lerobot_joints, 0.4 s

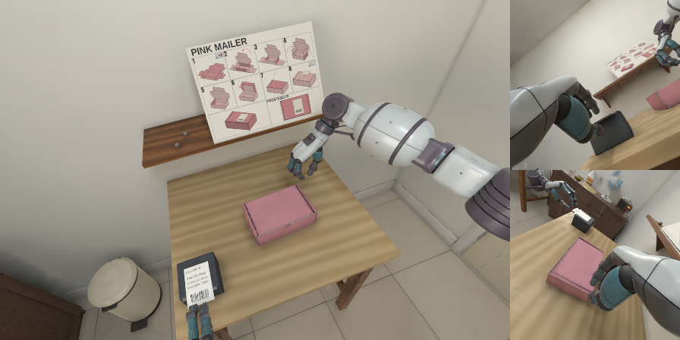R joints 107 29 -69 51 106 -82 -70, 913 -180 931, 0 -2 -100, 1 100 -2, 13, tips 21 41 153, 30 75 154, 6 75 154. L joints 40 67 -57 128 -71 -64 116, 618 270 861, 91 -2 -42, -42 1 -91, 24, tips 21 -36 153, 30 -80 154, 6 -80 154. Torso joints 409. Base. Camera 410 122 1551, 68 -16 -71, -33 -94 -11
{"right_j1.pos": 107.1, "right_j2.pos": 28.5, "right_j3.pos": -68.9, "right_j4.pos": 51.4, "right_j5.pos": 105.6, "right_j6.pos": -82.0, "right_j7.pos": -70.3, "right_grip.pos": 11, "right_thumb_x.pos": 21.4, "right_thumb_y.pos": 41.2, "right_thumb_z.pos": 152.8, "right_index_x.pos": 29.6, "right_index_y.pos": 75.2, "right_index_z.pos": 154.5, "right_middle_x.pos": 5.6, "right_middle_y.pos": 74.9, "right_middle_z.pos": 154.0, "left_j1.pos": 40.0, "left_j2.pos": 67.3, "left_j3.pos": -57.2, "left_j4.pos": 127.8, "left_j5.pos": -70.7, "left_j6.pos": -64.1, "left_j7.pos": 115.5, "left_grip.pos": 20, "left_thumb_x.pos": 21.3, "left_thumb_y.pos": -35.8, "left_thumb_z.pos": 153.1, "left_index_x.pos": 29.9, "left_index_y.pos": -80.1, "left_index_z.pos": 154.3, "left_middle_x.pos": 5.9, "left_middle_y.pos": -80.5, "left_middle_z.pos": 154.3, "t1.pos": 409.0, "forward.pos": 0.0, "left.pos": 0.0, "turn_left.pos": 0.0}

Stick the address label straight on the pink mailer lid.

{"right_j1.pos": 107.0, "right_j2.pos": 28.6, "right_j3.pos": -68.9, "right_j4.pos": 51.4, "right_j5.pos": 105.6, "right_j6.pos": -82.0, "right_j7.pos": -70.3, "right_grip.pos": 12, "right_thumb_x.pos": 21.6, "right_thumb_y.pos": 40.4, "right_thumb_z.pos": 152.9, "right_index_x.pos": 29.6, "right_index_y.pos": 75.4, "right_index_z.pos": 154.5, "right_middle_x.pos": 5.6, "right_middle_y.pos": 74.8, "right_middle_z.pos": 154.0, "left_j1.pos": 42.6, "left_j2.pos": 65.6, "left_j3.pos": -57.6, "left_j4.pos": 125.8, "left_j5.pos": -69.4, "left_j6.pos": -62.8, "left_j7.pos": 115.6, "left_grip.pos": 18, "left_thumb_x.pos": 21.4, "left_thumb_y.pos": -38.8, "left_thumb_z.pos": 153.0, "left_index_x.pos": 29.9, "left_index_y.pos": -78.7, "left_index_z.pos": 154.3, "left_middle_x.pos": 5.8, "left_middle_y.pos": -79.5, "left_middle_z.pos": 154.3, "t1.pos": 410.0, "forward.pos": 0.1, "left.pos": 0.0, "turn_left.pos": 0.0}
